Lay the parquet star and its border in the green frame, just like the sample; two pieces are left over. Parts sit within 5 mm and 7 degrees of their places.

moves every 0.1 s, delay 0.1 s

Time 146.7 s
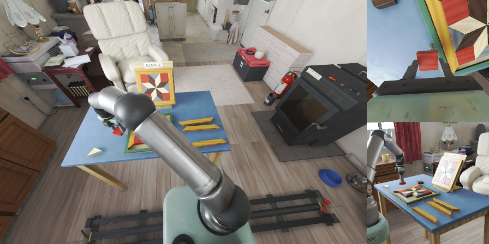C551 R410652359500600501596501471054e474554308

R559500493499533499500
R559500493500532499500
R560500494500532499500
R559501494499533500500
R557502493499532500500
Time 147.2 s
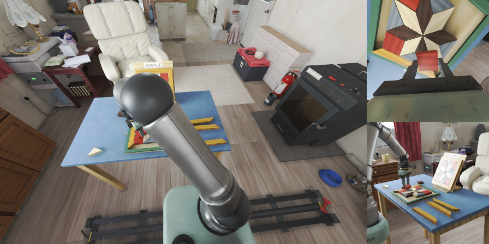C551 R443652356500600501560501420054e487538299

R552503494500529499500
R545504495500525499500
R530506497500516500500
R517507499500508500500
R506505499500504499500
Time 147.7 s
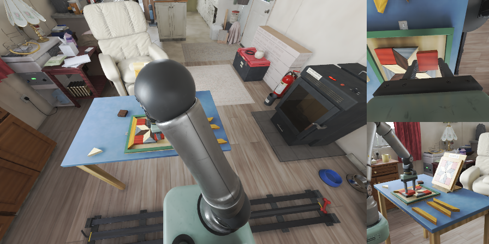C551 R468654353499600500515501401054e496531296

hold
R500500500
hold
hold
hold
